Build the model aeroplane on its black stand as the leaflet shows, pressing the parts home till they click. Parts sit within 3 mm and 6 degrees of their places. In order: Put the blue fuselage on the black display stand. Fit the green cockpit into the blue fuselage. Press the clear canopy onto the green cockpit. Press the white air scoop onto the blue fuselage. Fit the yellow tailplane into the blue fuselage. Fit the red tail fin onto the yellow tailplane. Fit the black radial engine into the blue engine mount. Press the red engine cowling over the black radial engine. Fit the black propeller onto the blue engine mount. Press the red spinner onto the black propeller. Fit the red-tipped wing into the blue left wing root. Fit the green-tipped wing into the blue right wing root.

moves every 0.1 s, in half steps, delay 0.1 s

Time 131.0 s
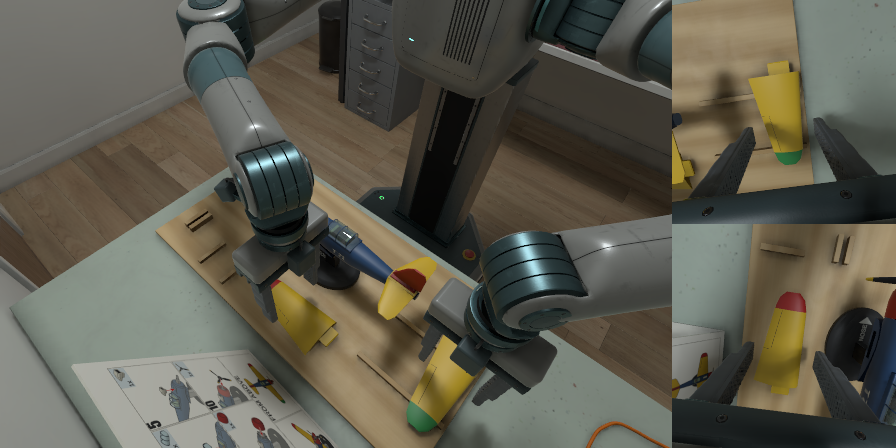C552 R485643322500600500567501574078e456574403 L545641292500600500574500433078e626551304

R496498505
hold
L498496504
R500498504
hold
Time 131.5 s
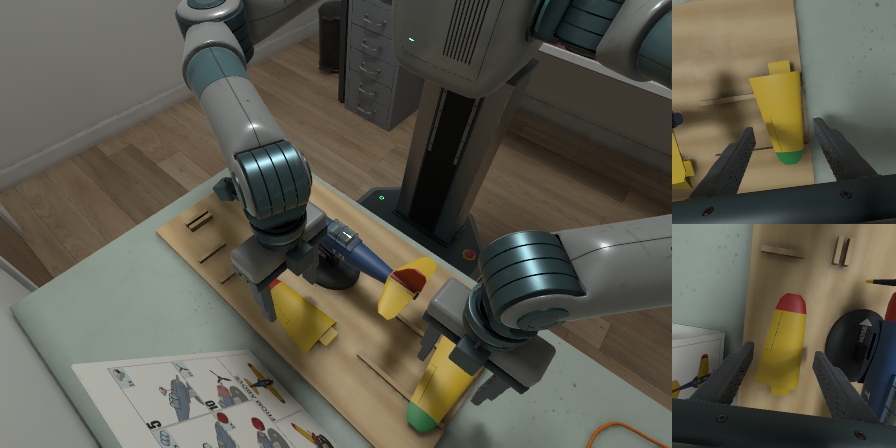C552 R485643323500600500567501574078e456574403 L545641292500600500574500433078e626551304

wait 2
R499506503 L499506503
R499516503 L499516503
R499532503500502500500 L499532503
R501546502 L500546504
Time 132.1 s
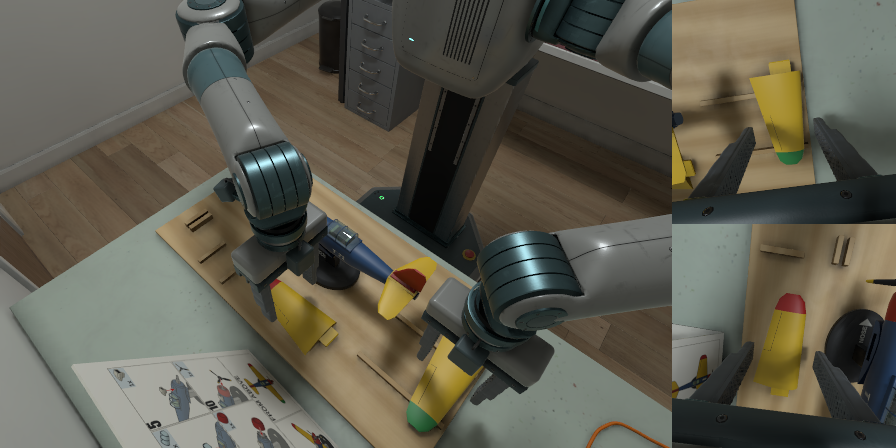C552 R485644323500600500567500574078e456575403 L544642292500600500574500433078e626551304

R501550502 L500552504
R501550502 L499550503
R499538503 L499538503
R499526503 L499526503
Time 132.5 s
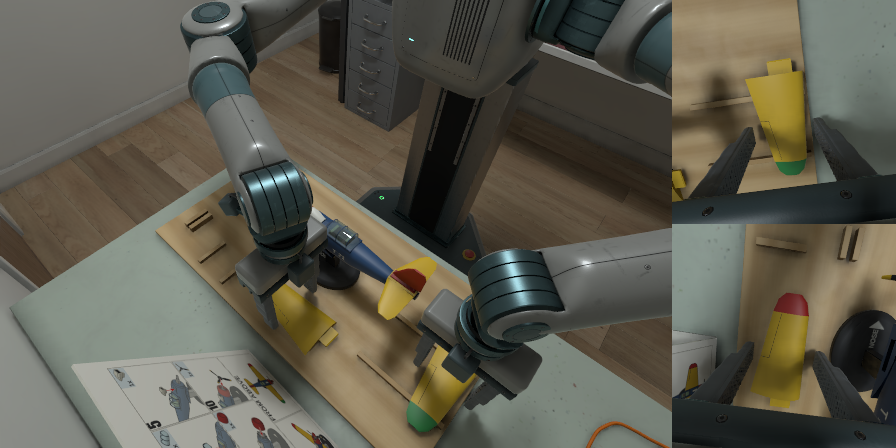C552 R485651323500600500567500574078e457579403 L544649292500600500574500433078e624555303

R499514503 L500514504
hold
hold
hold
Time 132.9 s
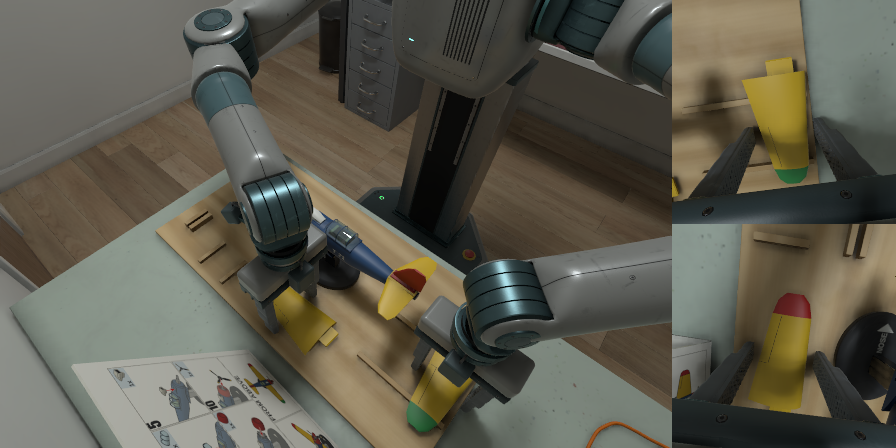C552 R485655323500600500567500574078e457581403 L544653292500600500574500433078e624556303

R499500503500500500460 L499498503499500498460
R499500503500500500460 L499498503499500498460
R499500503500500500460 L499498503500500500460
R499512503500500500460 L500498500500500500490
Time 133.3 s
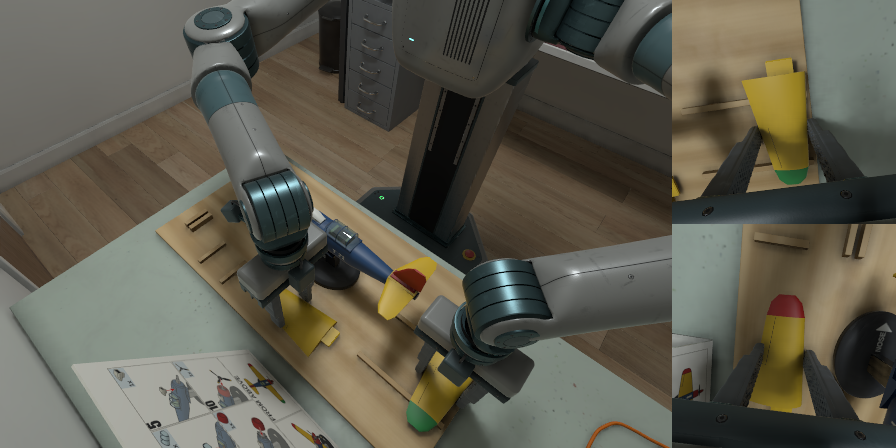C552 R485653323500600499567501574040e457580403 L544653293500600500574500433061e623556303

L499500498500500500490
L499498498500500500490
hold
hold
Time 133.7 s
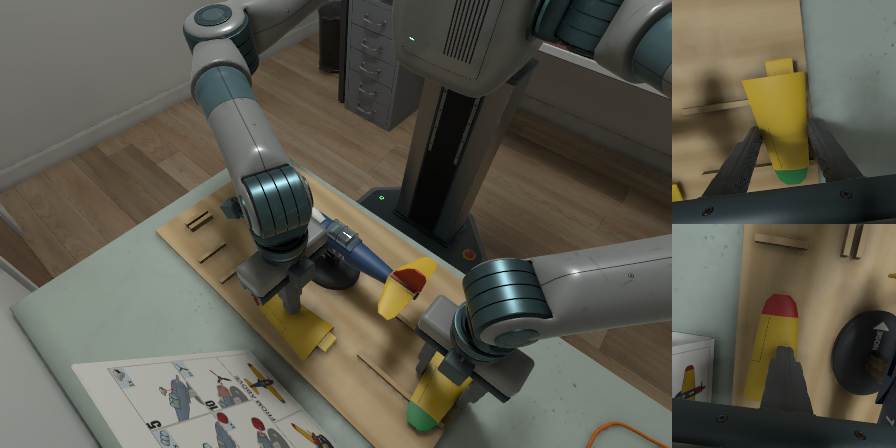C552 R485652323500600499567501574000e457580403 L544653292500600500574500433061e623556303

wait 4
L498500501
hold
hold
R498518504501500502540
R498518504501500502540 L500498500
R498518504501500502540
R498518504501500502540
R498518504501500502540
R498518504503500501540
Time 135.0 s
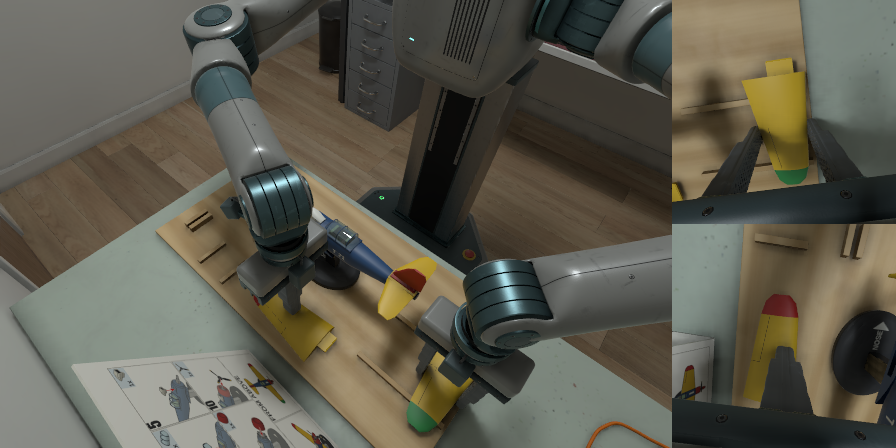C552 R485652323500600499567501574000e457580403 L544653292500600500574500433061e623557303

R497518502503500501540
R499518506503500501538
hold
hold
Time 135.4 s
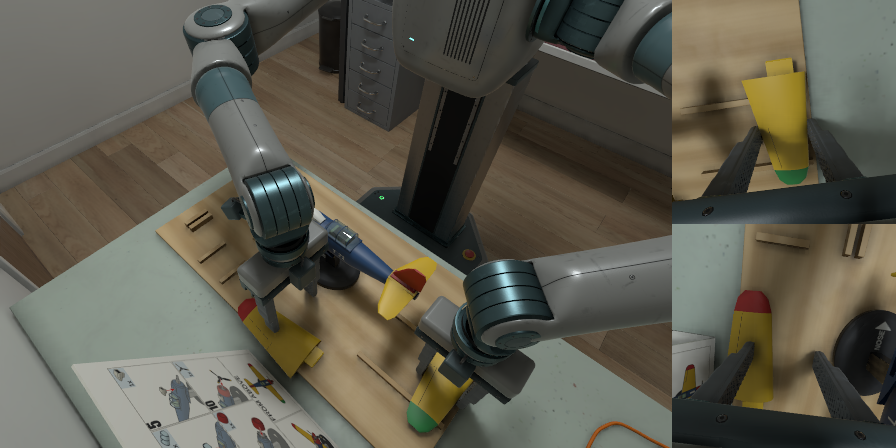C552 R485653322499600498567502574077e457580403 L545653292500600500574500433061e623557303

R499512506 L498496501
R499504506 L498488501
R499488506 L498472501e501484502
R500466507 L499452503e502474503
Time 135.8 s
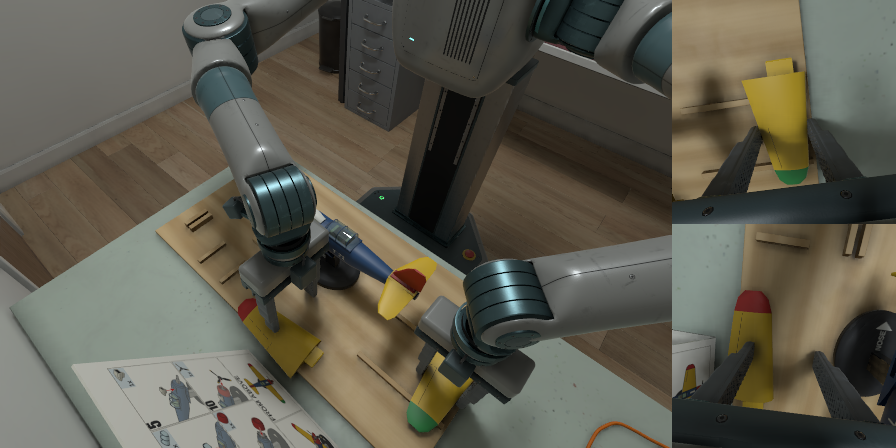C552 R485653322499600498567503574077e456580404 L544653292500600500574500433061e623556303

R500446507 L499424503
R502434506 L500394504
R499444506 L500364504
R500466504 L500342504e511434514
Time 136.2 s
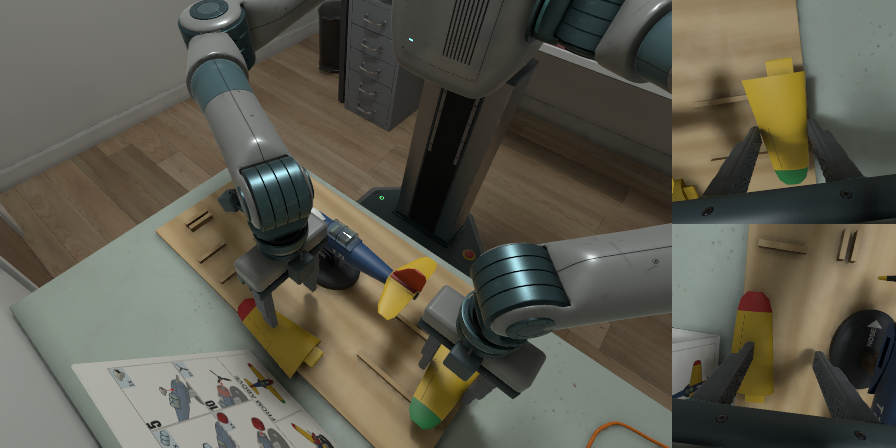C552 R485647323499600499567501574078e456576403 L544644292500600500574500433061e625552304

L495340518502516499500
L489350538501540497500
L481376562501566497500
L476408577501584497500
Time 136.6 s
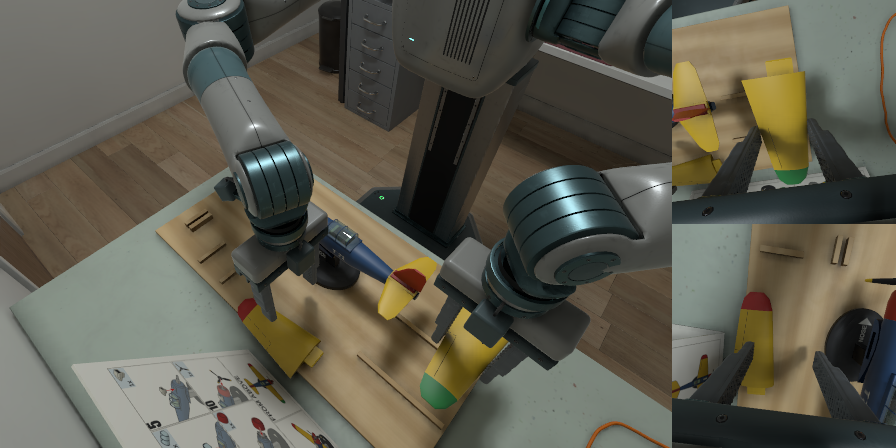C552 R485643323499600500567501574078e456574403 L544620294500600500570500428061e627542306

L474438586503594498500
R499498503 L473458587503596498500e467482500
L473472587504598500500e464486499
L471478588504598500500e460486500
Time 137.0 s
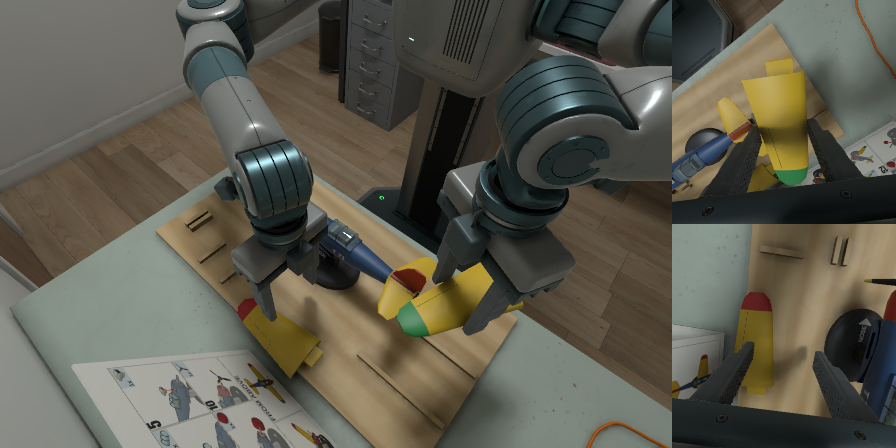C552 R485643323499600500567501574078e456574403 L540608305501600500530500405061e624537307

L472484589504598500500e458490498
L472488589504596500500e456494498
L472492589504596500500e450498497
L472496589504596500500e450500497
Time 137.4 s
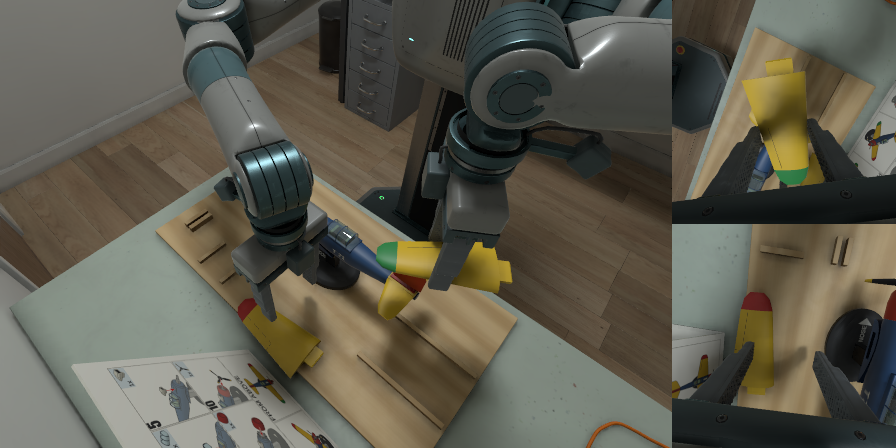C552 R485643323499600500567501574078e456574403 L535605318502600501478501402061e618534307

L472496589506598501500e446502497
L472498589506598501500e444502498
L472498589506598501500e441504497
L472500589506598501500e438504500
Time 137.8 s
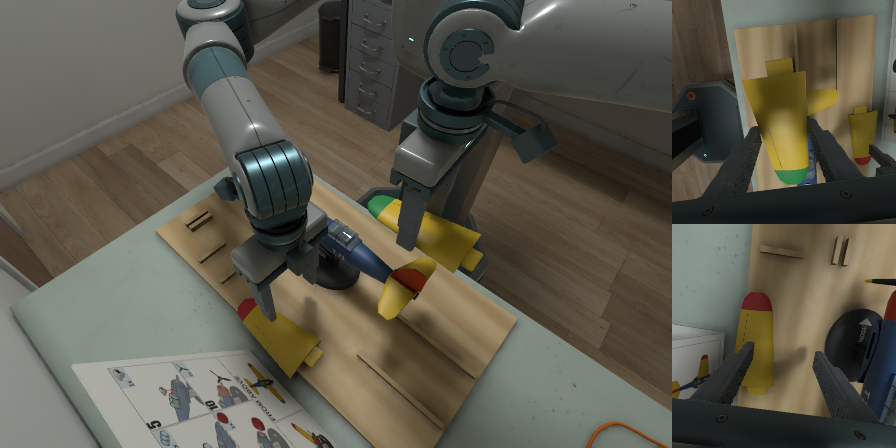C552 R485643323499600500567501574078e456574403 L531605332503600502433503426061e611534307

L472500589506598501500
L472502589506598501500
L472504589506596501500
L473508587507596503500e425516506
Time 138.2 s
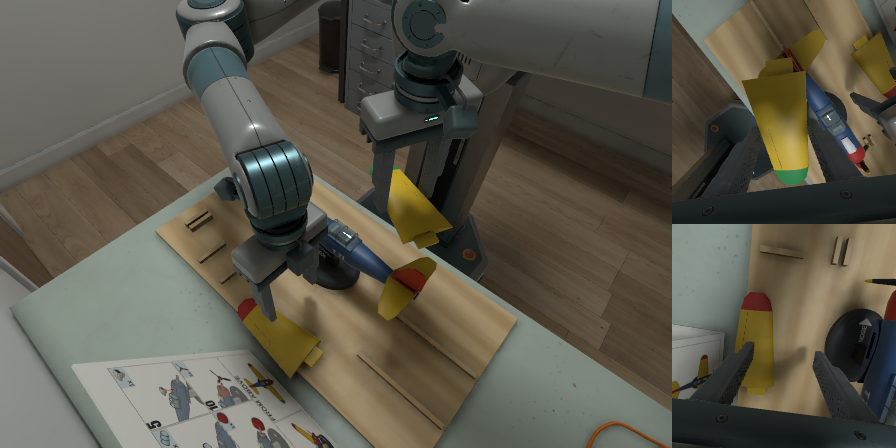C552 R485643323499600500567501574078e456574403 L527605343503600503407504464061e601534307

L471512588507596503500e425518506
L472516589507598503500e422520508
L472526589505598504500e418526510
L474544588507596503500e414538510
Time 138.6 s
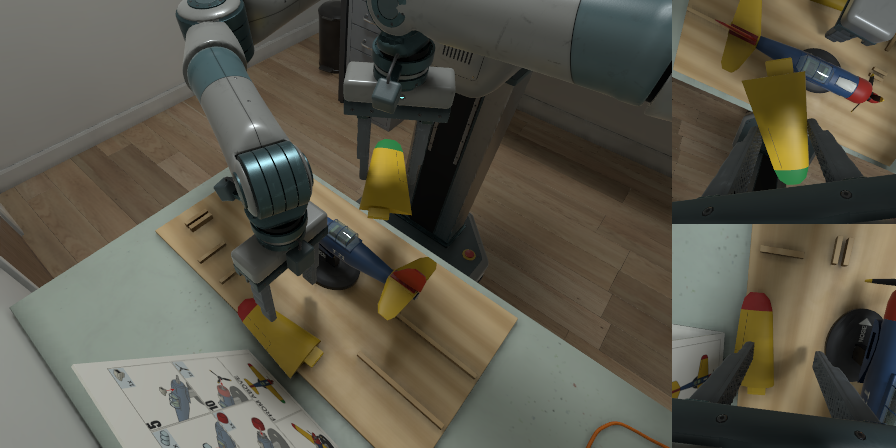C552 R485643323499600500567501574078e456574403 L522607358504600504402503521061e589536308

L477570575505582504500
L486602552504556502500
L492612529
L499598513
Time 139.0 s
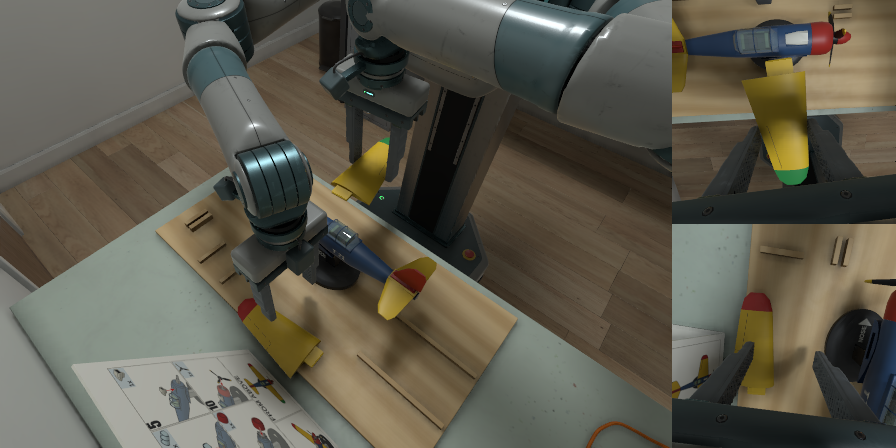C552 R485643323499600500567501574078e456574403 L518616369505600505422501562061e577543309

L500566507
L500536504
hold
hold
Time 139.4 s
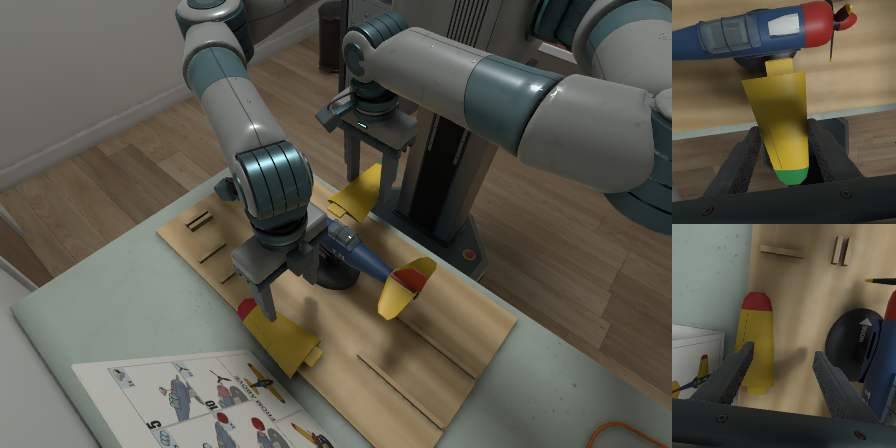C552 R485643323499600500567501574078e456574403 L518629371505600505425500566061e574552308

hold
hold
R494498494499498498494
R487498484499496498500
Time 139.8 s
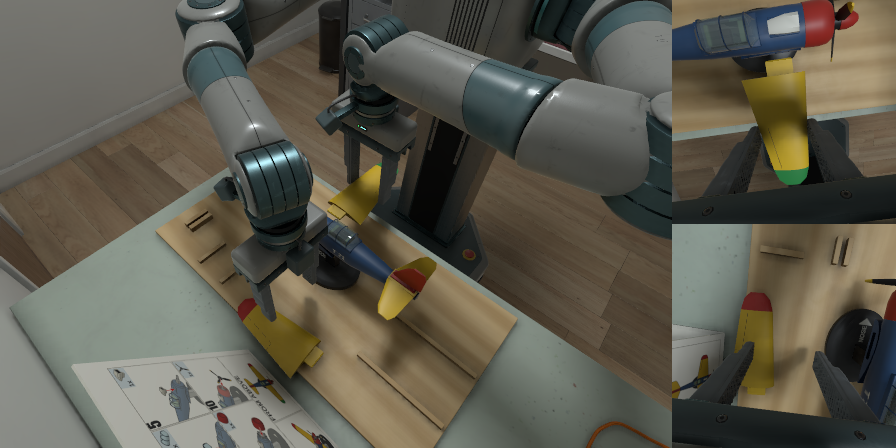C552 R485643323499600500567501574078e456574403 L518630371505600505425500566061e574553308

R474498467500492500500
R465498453502488499500
R465498453500488500500
R471498462500490500500
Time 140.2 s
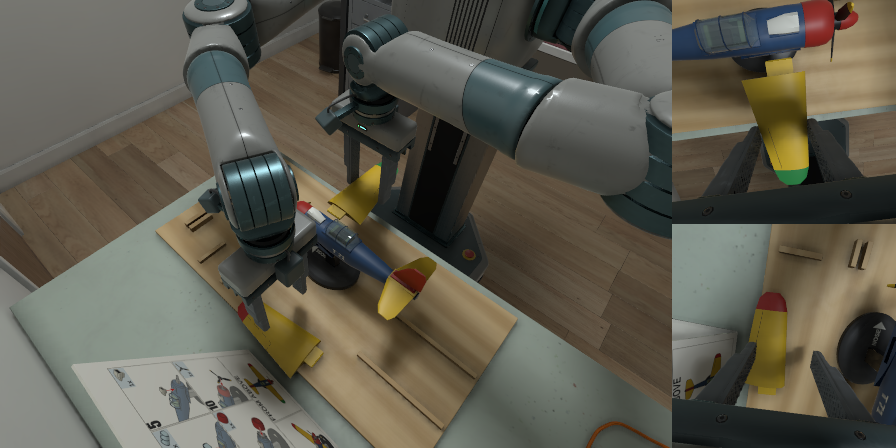C552 R481643317500600500564500577072e459574401 L518630371505600505425500566061e574552308

R483498478
hold
hold
hold
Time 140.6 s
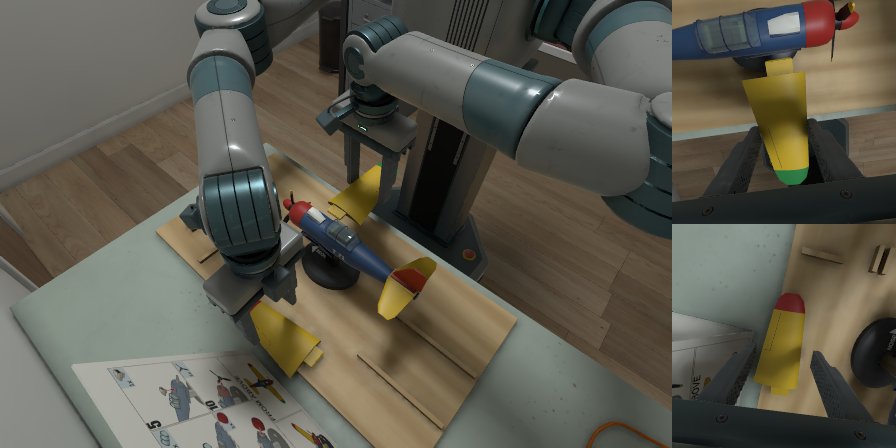C552 R478643313500600501561499579072e465573397 L518630371505600505425500566061e574552308

hold
R499506503
R499514503
R499532503
R499544503
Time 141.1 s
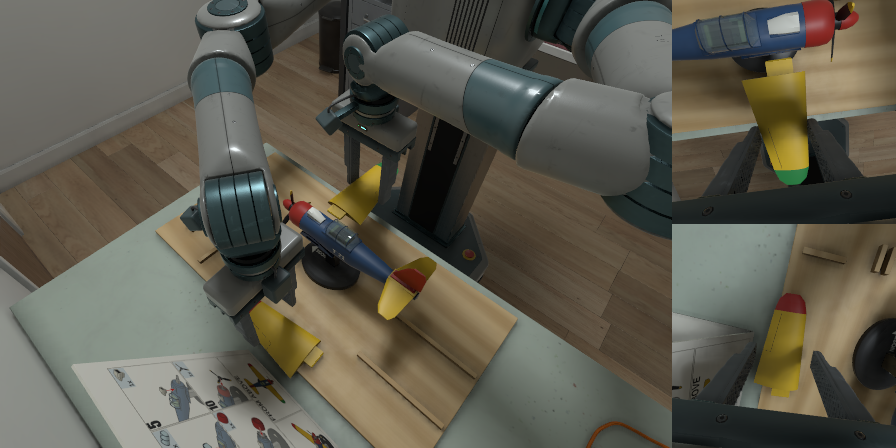C552 R478644313500600500561500579072e465574397 L518630371505600505425500566061e574552308

R499550503
R499548503
R501538502
R501526502
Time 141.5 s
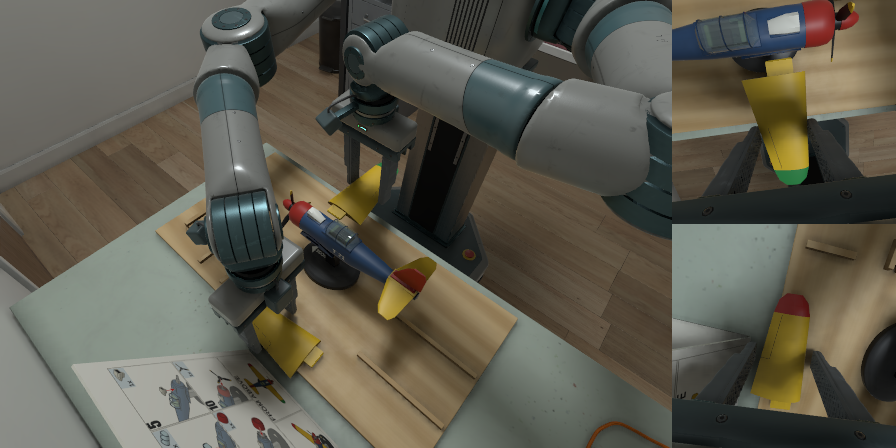C552 R478652313500600500561500579072e466578397 L518630371505600505425500566061e574552308

R502514503
hold
R500502504
hold
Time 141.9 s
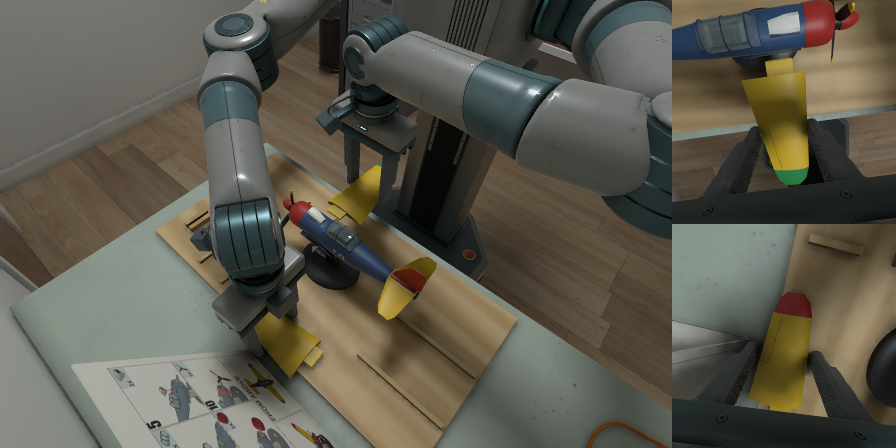C552 R478655313500600500561500579072e466580397 L518630371505600505425500566061e574552308

R499498503500500500460
R499498503500500500460
R499498503500500500460
R500498504498500501490
R500498504498500501490
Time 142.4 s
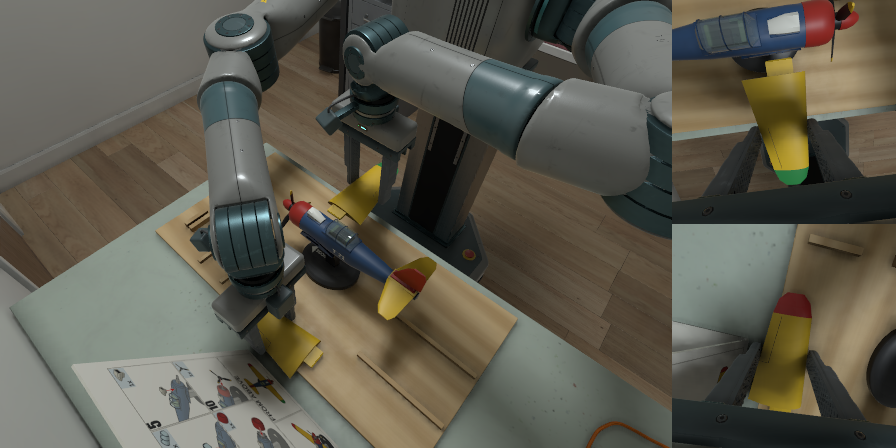C552 R478655313500600500561500579061e466580397 L518630371505600505425500566061e574552308

R500498504498500501490
hold
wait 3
R499492503
R499484503
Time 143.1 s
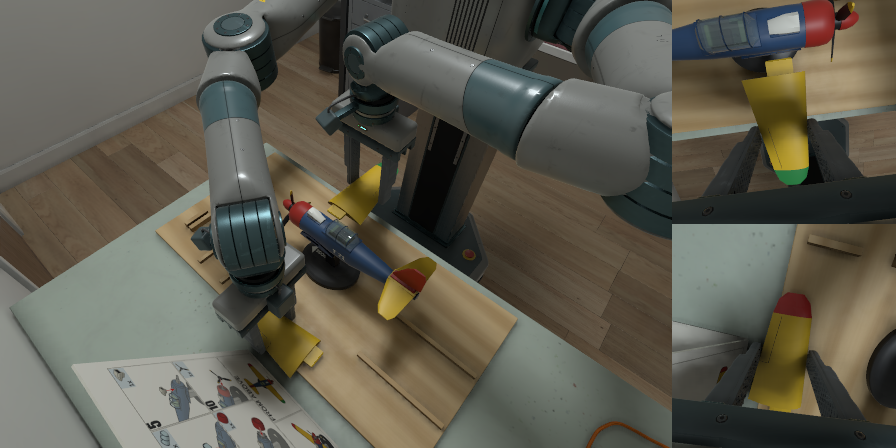C552 R478655313500600500561500579061e466580397 L518630371505600505425500566061e574553308

R500468504500496500500
R500452507500488500500
R500442514500466500500
R500440522498442501500
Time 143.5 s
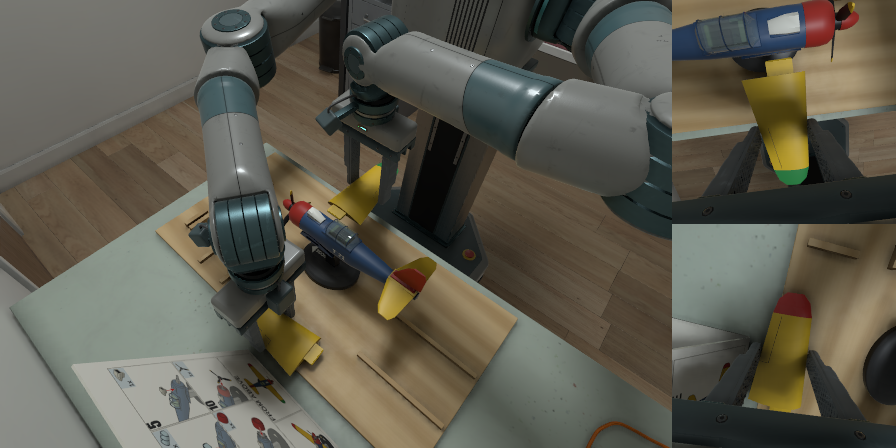C552 R478652313500600500560500580061e465578398 L518630371505600505425500566061e574552308

R500444526498424501500
R501450531498414504500 L499498503
R501454531498410504500
R501458531498410504500
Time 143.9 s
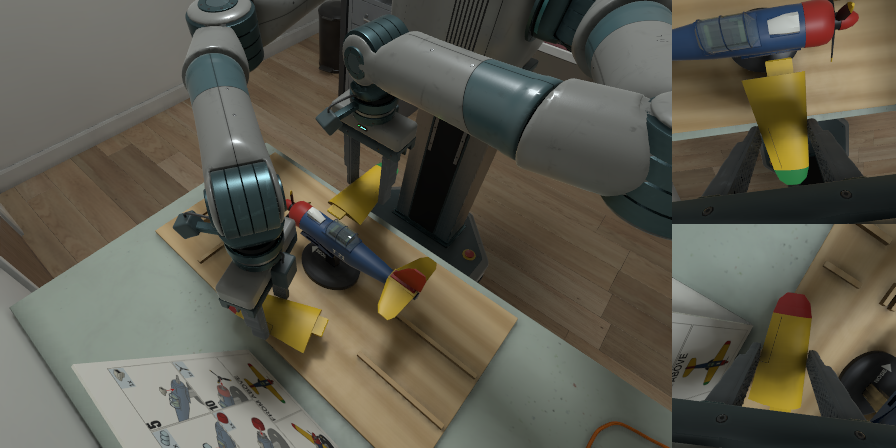C552 R478643316499600499529502596061e460573400 L518630371505600505425500566061e574552308

R501460531499410503500
R501460531500410504500
R501462531500410504500
R501462531500410507500
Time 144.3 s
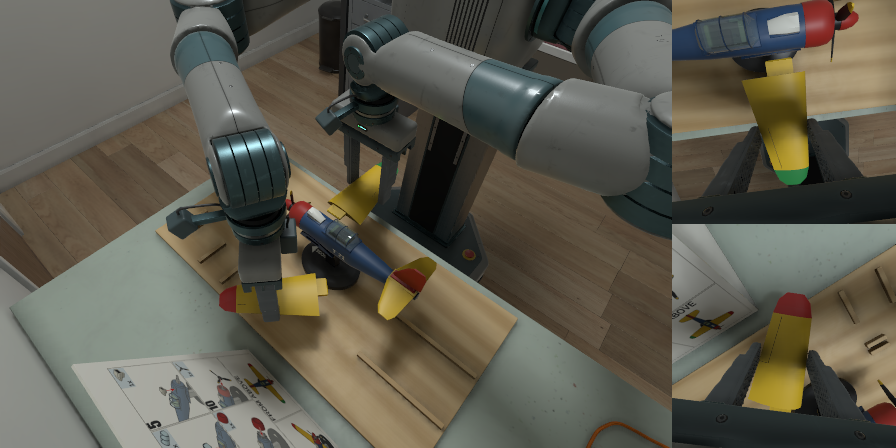C552 R478637320497600497481503598061e455569404 L518630371505600505425500566061e574552308

R501464531500416504500
R501468528500422504500
R501474523500440504500
R501480516500456504500
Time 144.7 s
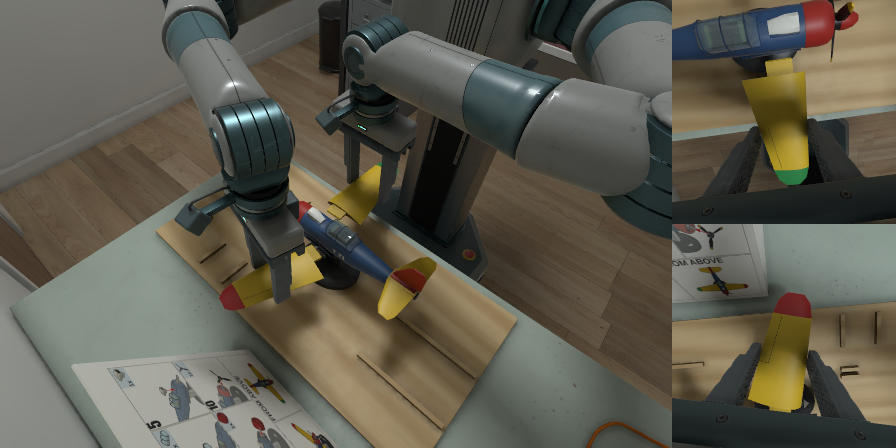C552 R478632325496600495440501580061e451565407 L518630371505600505425500566061e574552308

hold
hold
R500496504500496500500
hold
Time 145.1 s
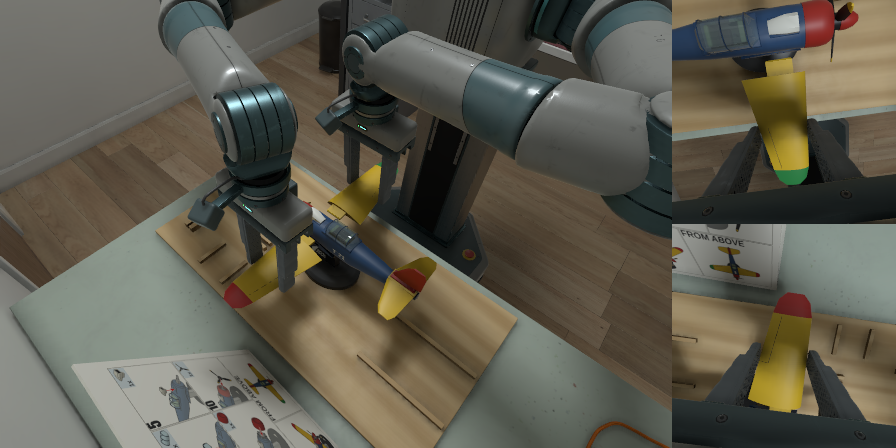C552 R478629326495600495426500567061e449564409 L518630371505600505425500566061e574552308

R499498503
hold
hold
hold
hold
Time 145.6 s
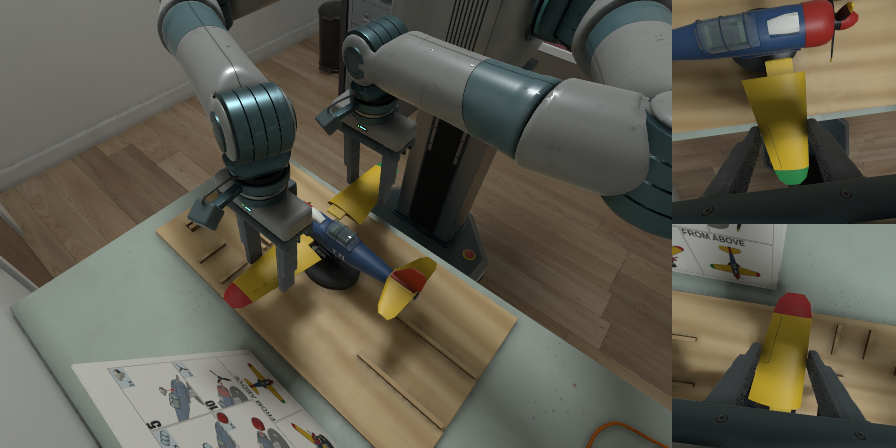C552 R478630326495600495425500566061e449564409 L518630371505600505425500566061e574552308

L502498503
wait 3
R501504502500498500500 L499506503
R501512502499498503500 L499514503e501508497
R502524503 L499526503e497514499
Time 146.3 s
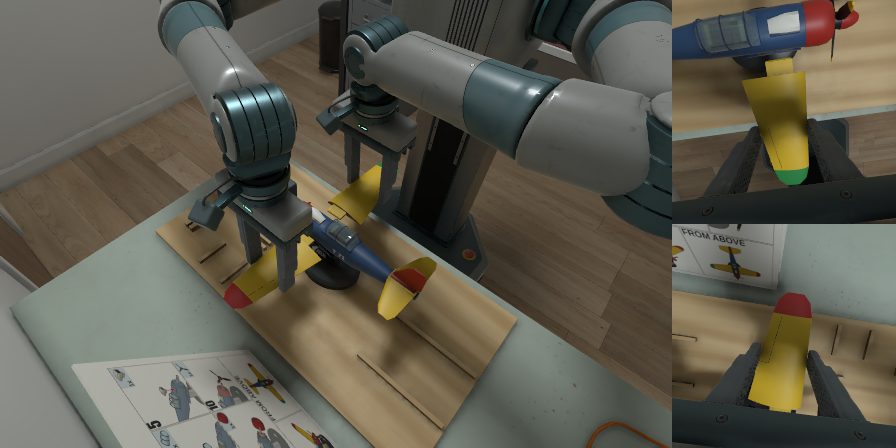C552 R478630326495600495425500566061e449564409 L518630371505600505425500566061e574553308

R503530505 L498530501501500502500
R504524507499500503500 L497526499
R505514508 L495514496
R507504510 L494506494
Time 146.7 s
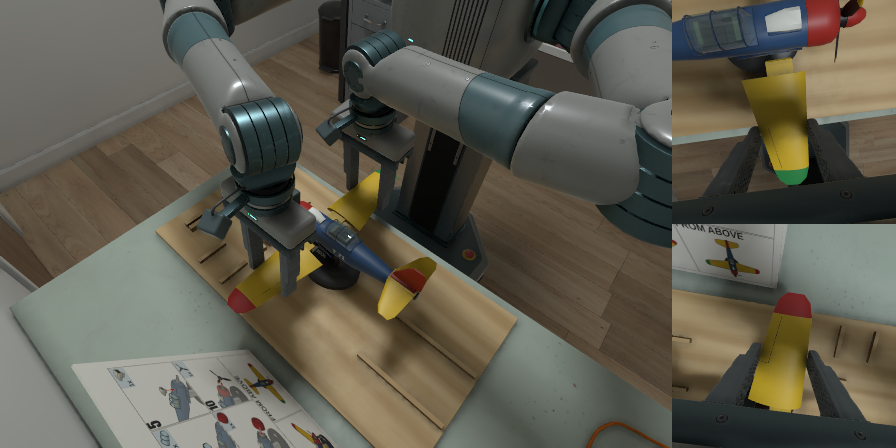C552 R479634327494600495425499566061e449566409 L518635371504600506425499566061e574555308

R507500510 L495500496
R507498510 L495500496
R505498508 L495500496
R505500508 L495500496
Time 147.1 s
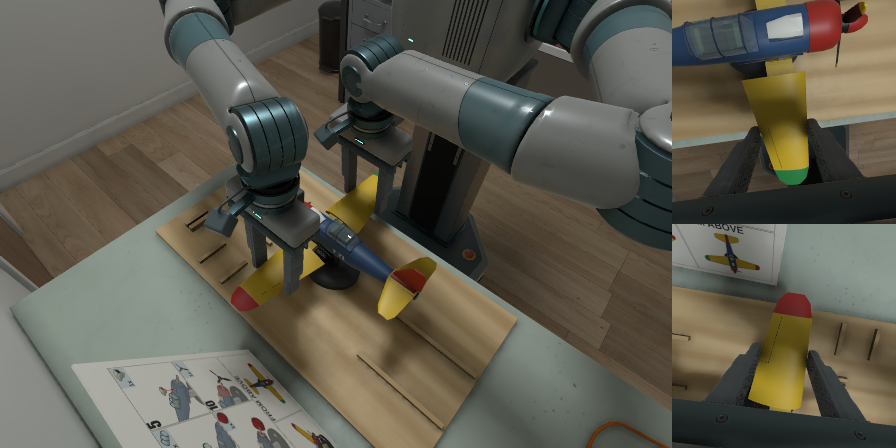C552 R480635328493600494425499566061e449567409 L517635370504600506425499566061e574556308

R505500508 L495498496
hold
L498498501
hold
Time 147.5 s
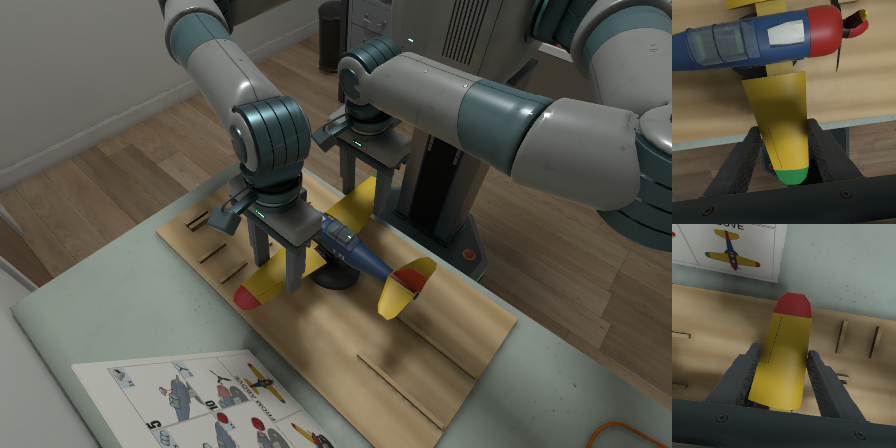C552 R480635328493600494425499566061e448567409 L516635369504600506425499566061e575556308

hold
R504498507 L496498498
R508498512 L491500494
R513498516 L489500490
R512498518 L488500489
R514498517 L487500487
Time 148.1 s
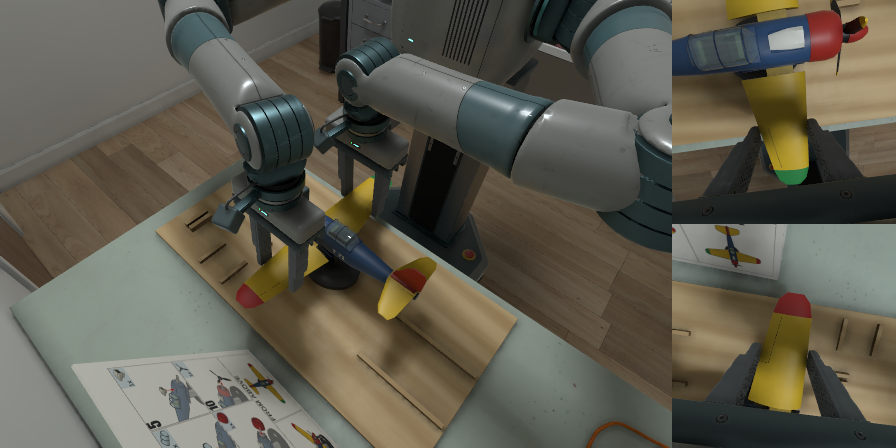C552 R481635329493600494425499566061e448567410 L515636368504600506425499566061e574556308

R515500519 L487498487
R515500519 L487498487
R517500522 L482498483
R520500523 L482498483
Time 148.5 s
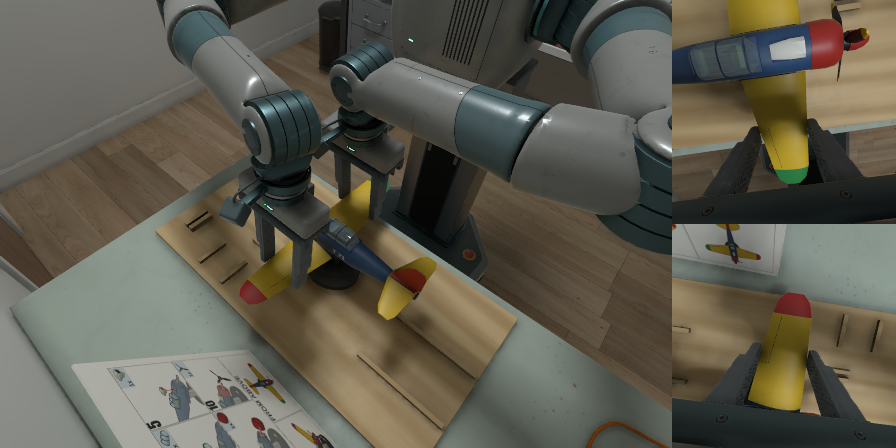C552 R482635331492599493425499566061e447567411 L514636366505600507425499567061e575557308

R517500520
R513500513 L489498490
R509500506508496495500 L493498497
R503500501 L499496503
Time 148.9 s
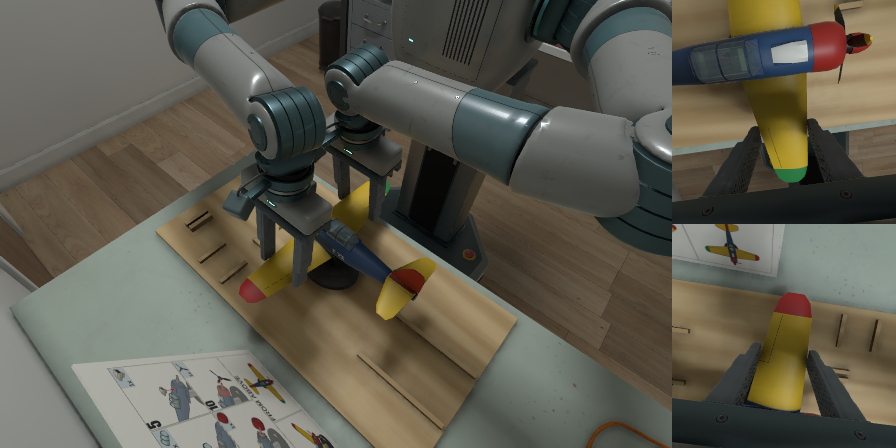C552 R482635331491599491426499567061e446567411 L514636366507599508425500566061e574557308

R500498496 L503496508
L505496508
R498496497
R496496498 L507498510502502499500
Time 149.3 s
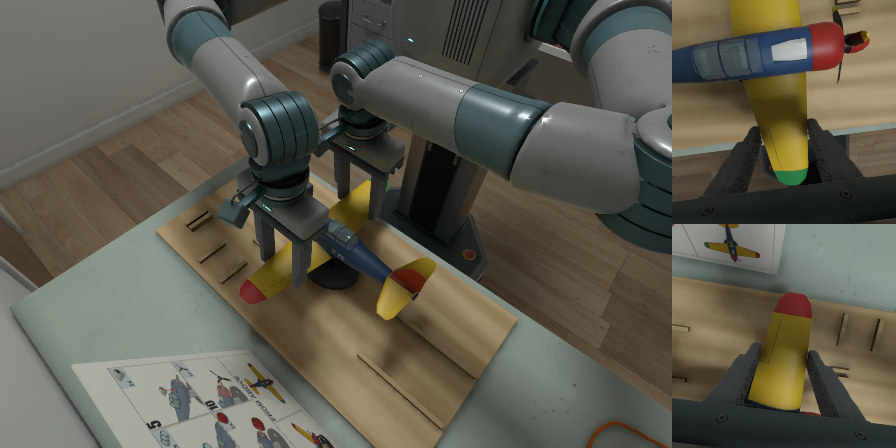C552 R482635331494600495425499566061e448567410 L514636366504600505424499566061e574556308

hold
hold
R498496501 L504498507
R501498502498500501515 L503498505503502498515
L502498503
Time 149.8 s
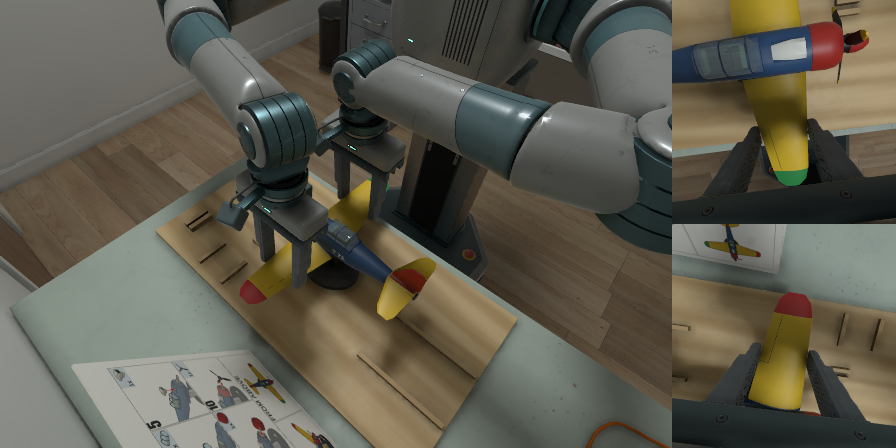C552 R482635331494600495425499566061e448567410 L514636366503600505425499566061e575556308

R502498503
hold
hold
R499492503 L499492503
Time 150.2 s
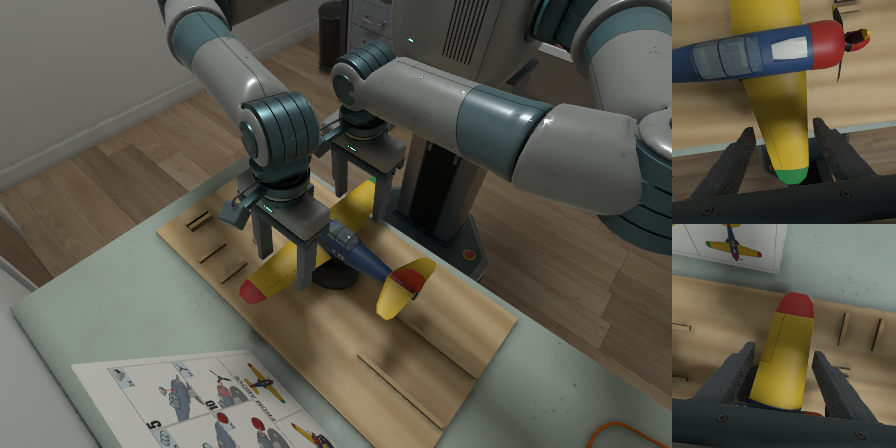C552 R483635331494600495425499566076e448567410 L514636366504600506425499566076e575557308

R499484503 L499484503
R502468503 L498468501
R502454503498500501514 L499454503500500500514e500466504
R497432499 L504434507
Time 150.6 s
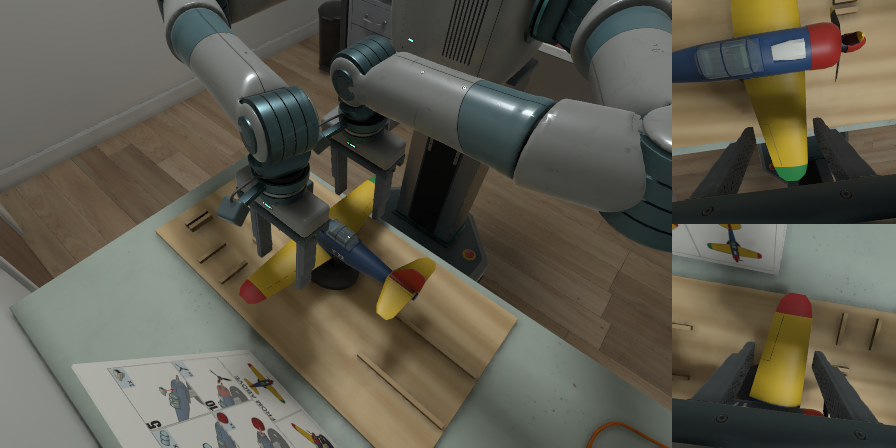C552 R483633331493600495425499566081e448566410 L514633366504600506425499566079e575556308

R490416492 L511418517
R480402480 L521404529
R472400471 L528400536
R473412472 L528414536
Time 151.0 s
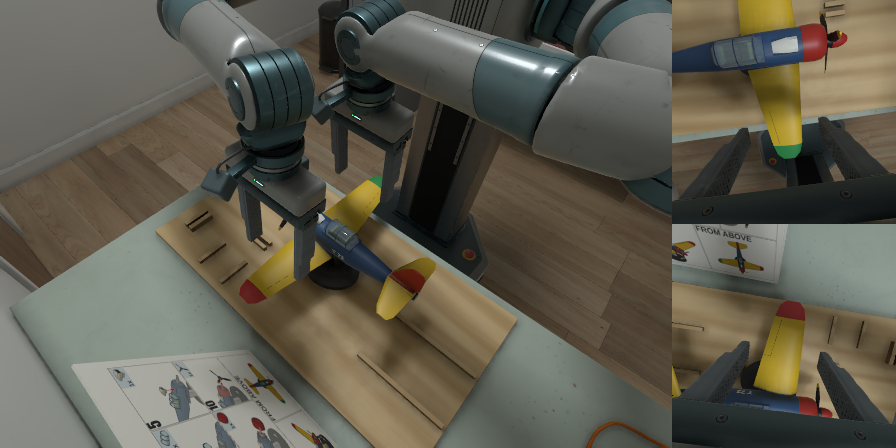C552 R481620329493600494425499566090e448559410 L516621369504600506425499566090e576548308

R477434479 L522434531
R485460488 L513460520499500498500
hold
hold
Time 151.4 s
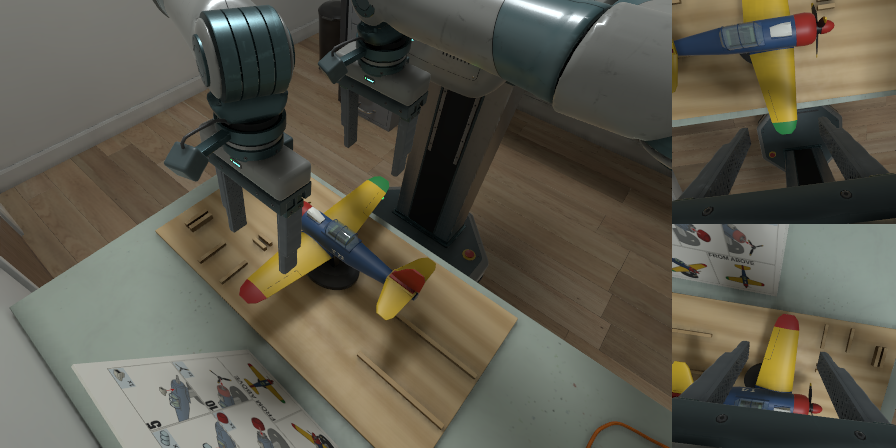C552 R477610325493600494425499566090e451553408 L519611373504600506425499566090e577540310

hold
hold
hold
hold
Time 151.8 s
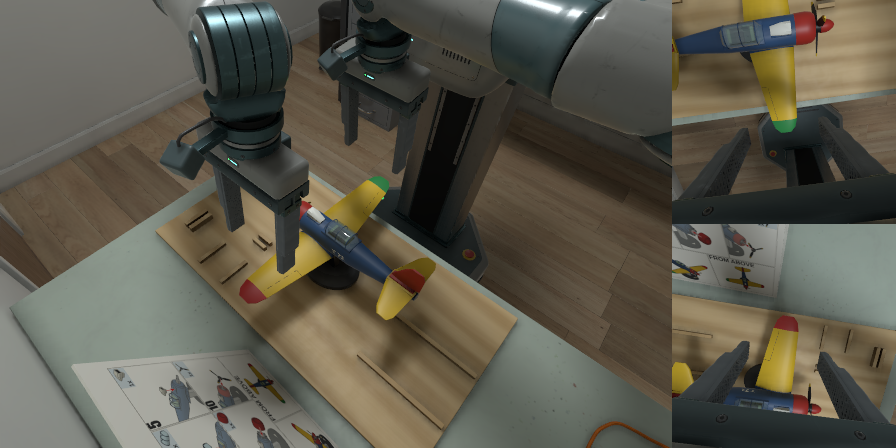C552 R477610325493600494425499566090e451552408 L519611373504600506425499566090e576540310

hold
hold
hold
hold
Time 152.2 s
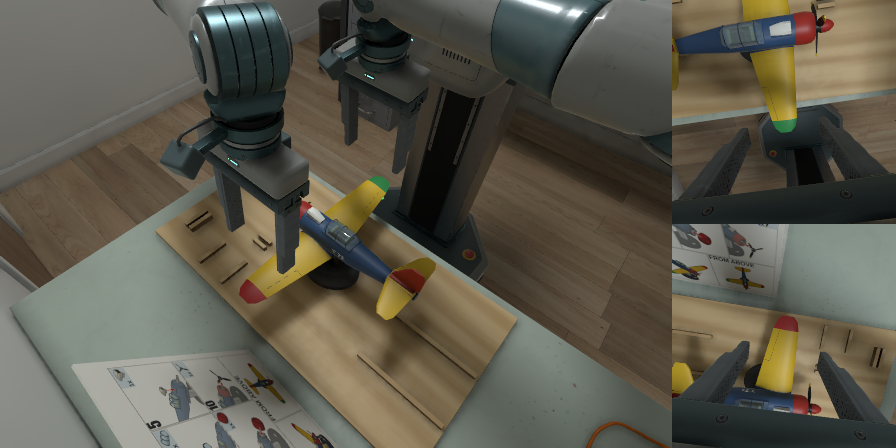C552 R477610325493600494425499566090e451552408 L519611373504600506425499566090e576540310

done
